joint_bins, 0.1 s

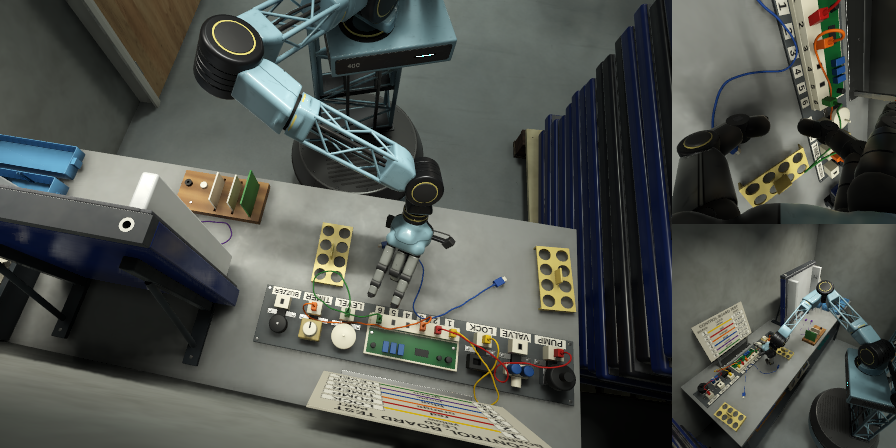R joints 51 70 72 119 69 -64 -64, 741 -21 110, 44 -14 -89, 67 -60 43, 33, tips 0 -29 158, 30 125 157, 0 27 160, -30 125 157. Torso joints 465. Base. Camera 993 -209 1140, -36 3 -93, 15 99 -3

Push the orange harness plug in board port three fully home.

137 137 132 130 108 141 136 56 128 128 128 128 128 128 128 128 128 128 128 128 128 128 128 128
